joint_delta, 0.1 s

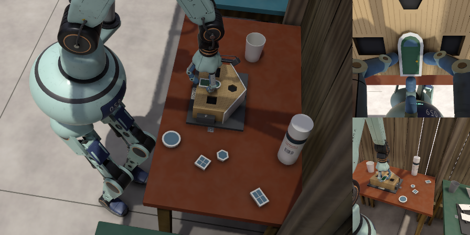R joints -26 16 128 -8 29 133, 318 166 891, 0 0 -100, -18 -98 0, 44, tips 0 -31 146, 26 14 146, -25 14 146. Torso joints 259. Base. Camera 671 -666 1968, -28 50 -82, 87 49 0

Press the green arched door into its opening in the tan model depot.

R499489490505521495490t500510501i502502501m509496501 B500500500
